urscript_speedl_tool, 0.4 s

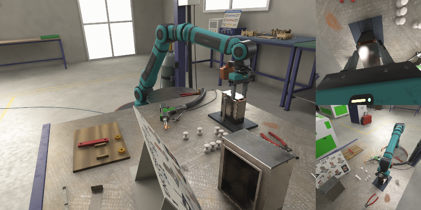R 383 403 984, 0 100 2, -92 0 -40, 58. Camera 562, -2 40 91, 100 5 0

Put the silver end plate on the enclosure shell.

speedl(in_tool([0.001, -0.001, 0.021, 0.00, 0.00, 0.00]), a=5)
rq_move(143)
